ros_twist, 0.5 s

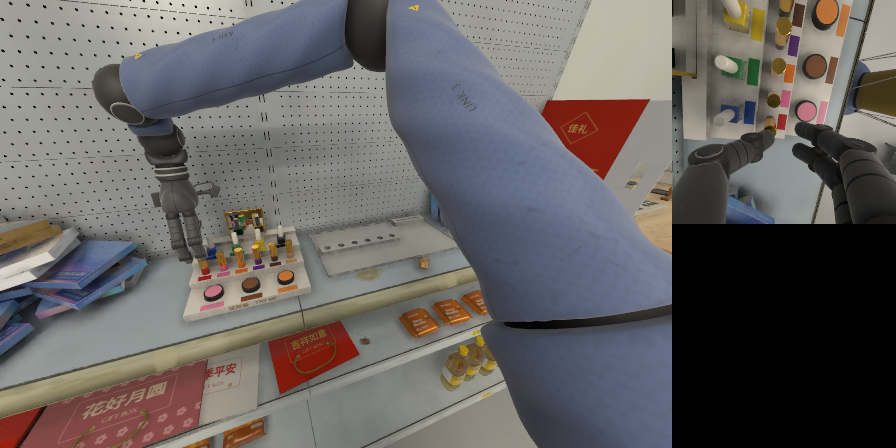R 692 160 127, -12 0 -99, -99 -10 12, 24, tips 0 -24 176, 15 23 178, -15 22 178. Base. Head -18 28. Camera 143 -30 451, 84 -27 -47, -31 -95 0

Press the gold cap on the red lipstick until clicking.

twist: {linear: {x: -0.006, y: -0.001, z: -0.026}, angular: {x: -0.01, y: -0.01, z: 0.00}}
gripper: {position: 0.024}
thumb: {thumb_x: 0.000, thumb_y: -0.002, thumb_z: 0.000}
index: {index_x: 0.000, index_y: 0.000, index_z: 0.000}
middle: {middle_x: 0.000, middle_y: 0.000, middle_z: 0.000}
cmd_vel: {linear: {x: 0.000, y: 0.000}, angular: {z: 0.000}}
head: {pan: 0.00, tilt: 0.00}
